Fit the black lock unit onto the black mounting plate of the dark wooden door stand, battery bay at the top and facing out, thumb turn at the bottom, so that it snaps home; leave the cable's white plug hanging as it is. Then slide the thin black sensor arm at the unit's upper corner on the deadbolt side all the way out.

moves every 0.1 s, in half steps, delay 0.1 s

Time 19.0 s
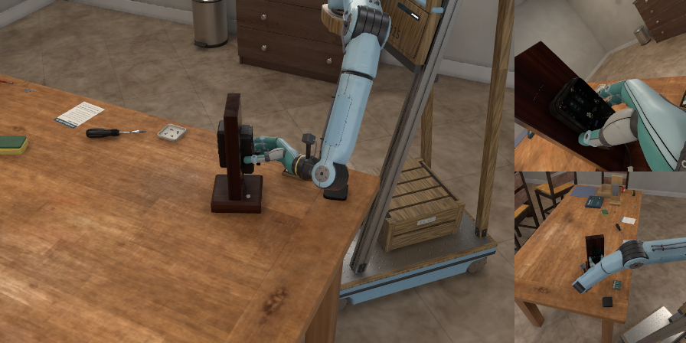C537 R499727564402519506505498600061t524515628i529592627m501591632r487607622l472604602e573650591

R485524506
hold
hold
hold
R491514506
R497508505
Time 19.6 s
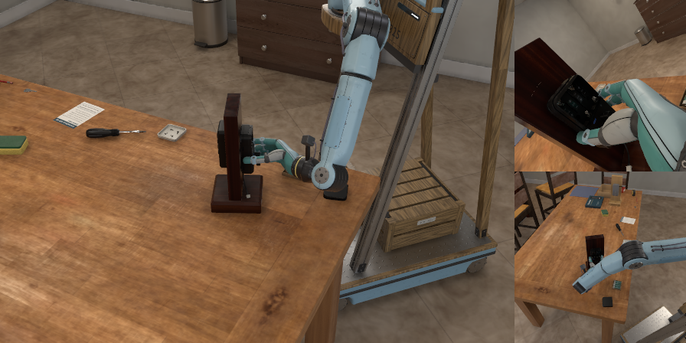C537 R499728564402520505505497600061t527516628i529592627m501591632r487607622l472604602e573651591

R499502504
R501496504
R501496504
hold
hold
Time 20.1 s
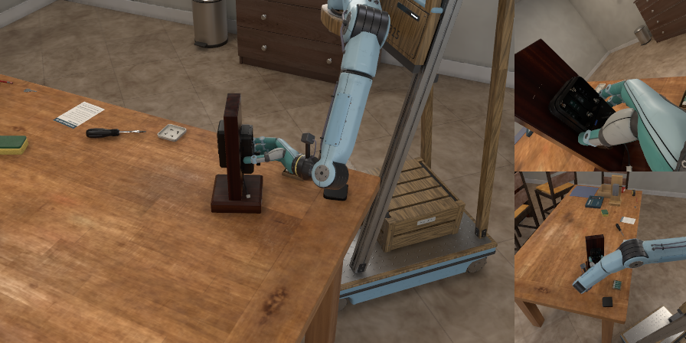C537 R499727564402521505505498600061t524515628i527592627m499591632r487607622l472604602e573649591

hold
Rt491490499i501507499m499517498
Rt487474494i500524492m501528494
Rt486467491i499526491m504528494
Ri498523490m502519493
Rt498493498i498508496m502502497
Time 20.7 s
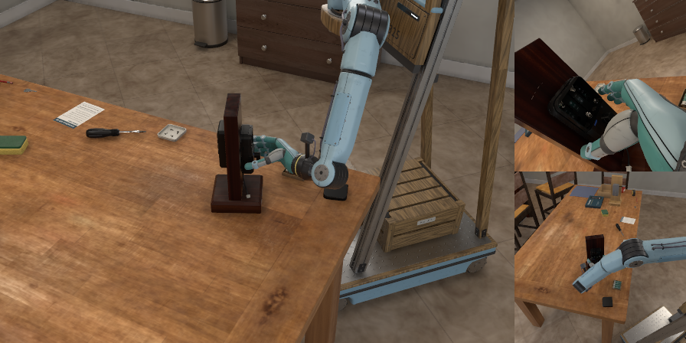C537 R499727565402521505505498600093t514501626i527607624m500611630r487608621l472604602e573649591

Rt500503502i498500500m501499498
Ri498497502m502496500
Rt500502501m502496499
hold
Rt500499500
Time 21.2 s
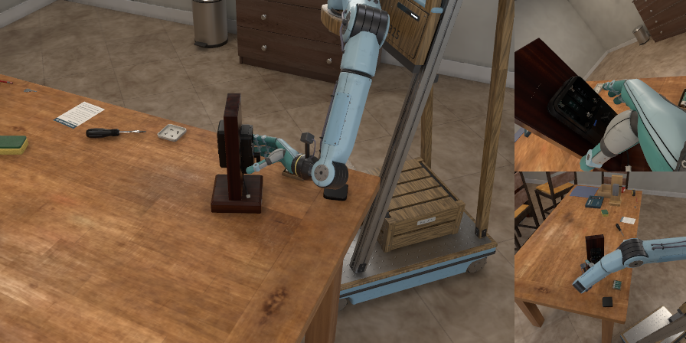C537 R499727565403522505505498600096t510488622i523618619m504616625r487607622l472604602e573649591

Ri499499500
hold
hold
Ri500501500
R507498503
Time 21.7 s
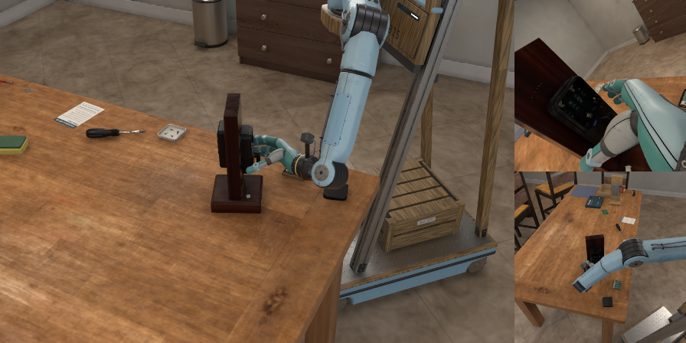C537 R499727565403522505505498600096t510487622i522617619m504615624r487607622l472604602e573649591

R521496501
R541494499e528494497
R561490498
R569490496
R565490497
